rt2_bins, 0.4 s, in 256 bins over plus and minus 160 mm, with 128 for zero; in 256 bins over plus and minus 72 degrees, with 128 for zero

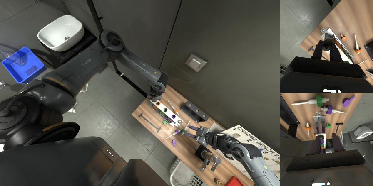R 403 -220 1072, -9 56 -82, -99 -16 0, 39. L 428 103 1035, 0 0 -100, 59 -80 0, 27. Base. Camera 200 34 1816, 24 21 -95, 66 -76 0

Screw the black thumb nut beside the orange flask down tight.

0 128 128 128 128 128 128 150 128 128 128 128 127 47 196 128 128 128
